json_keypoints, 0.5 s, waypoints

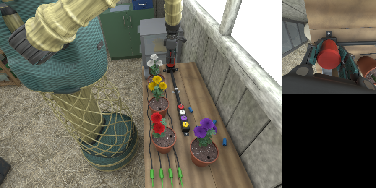R 539 243 94, 0 1 -100, -7 -100 -1, 50. Camera 610 -649 657, -23 67 -70, 97 24 -9
{"arm": {"points": [539.5, 242.4, 214.1, 541.6, 278.3, 94.3, 536.5, 208.0, 93.9]}}

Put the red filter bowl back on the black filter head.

{"arm": {"points": [539.8, 241.3, 210.8, 567.3, 254.0, 90.8, 511.5, 229.9, 90.8]}}
